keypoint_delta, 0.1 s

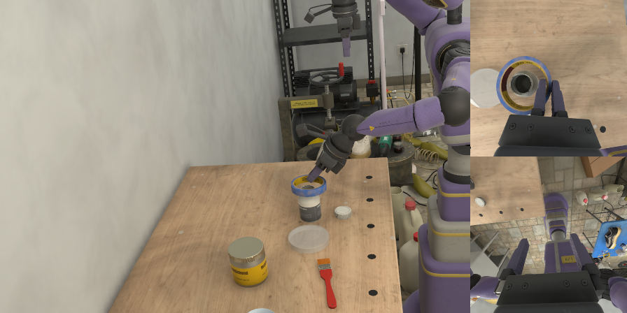R 247 445 1504, 0 100 0, 20 0 98, 68. L 93 681 1227, -60 76 24, 37 0 93, 9. Camera 1658, -7 44 90, 99 15 0

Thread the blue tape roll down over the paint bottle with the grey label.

R500500500500500500500500500 L501522499497500496501500504
